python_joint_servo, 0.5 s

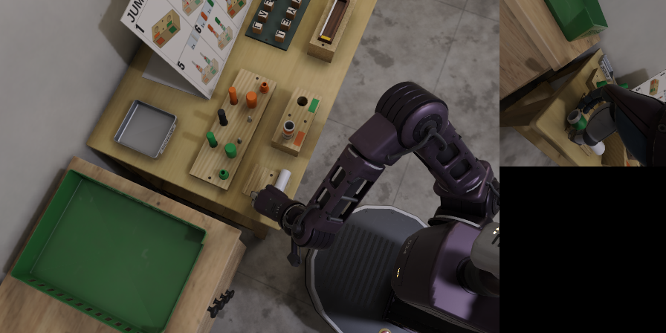R joints 139 6 -123 114 90 -71 94, 447 5 21, 1 -31 -95, 100 1 0, 38, tips 13 14 104, 20 65 105, 6 64 105, -8 33 56, -18 33 50. Torso joints 397. Base. Camera 412 137 920, 13 -21 -97, -91 -41 -3
arm.servo_j([2.418, 0.101, -2.146, 1.998, 1.573, -1.232, 1.635])
arm.gripper.move(0.038)
arm.move_thumb(0.013, 0.014, 0.104)
arm.move_index(0.020, 0.065, 0.105)
arm.move_middle(0.006, 0.064, 0.105)
arm.move_ring(-0.008, 0.033, 0.056)
arm.move_little(-0.018, 0.033, 0.050)
torso.move(0.397)
base.move(0.000, 0.000, 0.000)

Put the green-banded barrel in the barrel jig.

arm.servo_j([2.417, 0.098, -2.147, 1.998, 1.576, -1.235, 1.644])
arm.gripper.move(0.021)
arm.move_thumb(0.013, 0.023, 0.105)
arm.move_index(0.020, 0.055, 0.105)
arm.move_middle(0.006, 0.055, 0.105)
